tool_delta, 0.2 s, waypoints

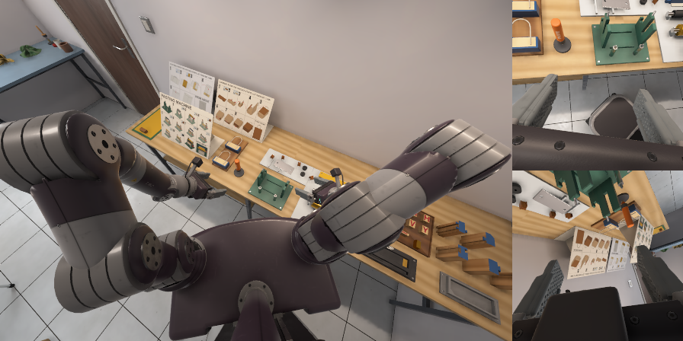R 210 633 299, -46 65 61, -84 -11 -53, 94. L -167 611 298, 44 79 43, 71 -1 -70, 94. Base. Camera 933, 0 86 51, 100 0 0

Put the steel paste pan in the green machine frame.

R499501501500500500500 L499498500500500500500 B500500500
